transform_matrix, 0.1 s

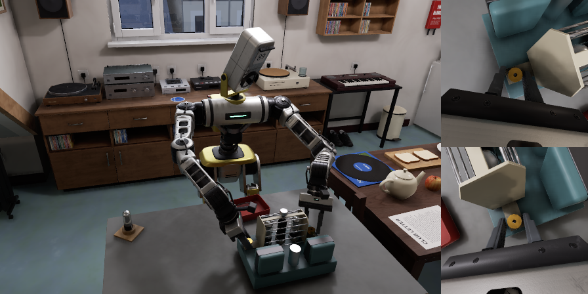R 636 -100 78, 7 50 -86, 99 -13 0, 33. L 624 137 77, 44 -23 -87, -46 -89 0, 33. Base. Camera 1403 -371 856, -86 20 -47, 21 98 1
right matrix: 0.116 0.991 0.066 0.636 0.856 -0.134 0.499 -0.100 0.504 -0.002 -0.864 0.078; gripper: 0.033
left matrix: 0.770 -0.461 0.441 0.624 -0.400 -0.888 -0.228 0.137 0.497 -0.001 -0.868 0.077; gripper: 0.033
base: 0.000 0.000 0.000

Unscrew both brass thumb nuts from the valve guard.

right matrix: 0.262 0.953 0.153 0.637 0.829 -0.304 0.470 -0.100 0.494 0.004 -0.869 0.078; gripper: 0.038
left matrix: 0.684 -0.615 0.392 0.624 -0.534 -0.789 -0.305 0.137 0.497 -0.001 -0.868 0.077
